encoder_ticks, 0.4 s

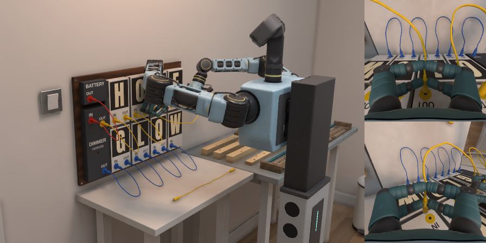R joints 108 42 -101 93 122 -66 -44, 509 -75 267, 2 50 -86, 0 86 50, 0, tips 19 -4 106, 19 6 107, -19 10 106, -19 -10 106. L joints 102 26 -92 76 99 -95 -41, 546 113 259, 2 0 -100, 3 100 0, 0, tips 19 4 107, 19 -6 107, -19 -10 106, -19 10 106. Torso joints 704. Base. Camera -667 1423 741, 61 -75 -27, -78 -63 1
3272,2529,894,3111,3440,1293,1549,0,19,-4,106,19,6,107,-19,10,106,-19,-10,106,3209,2339,1001,2910,3173,969,1578,0,19,4,107,19,-6,107,-19,-10,106,-19,10,106,704,0,0,2048

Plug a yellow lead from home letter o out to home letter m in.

3271,2527,894,3107,3441,1292,1547,0,19,8,95,19,-13,86,-19,-10,87,-19,9,87,3207,2319,997,2867,3154,986,1552,0,19,-9,95,19,13,86,-19,9,88,-19,-10,87,704,0,0,2048
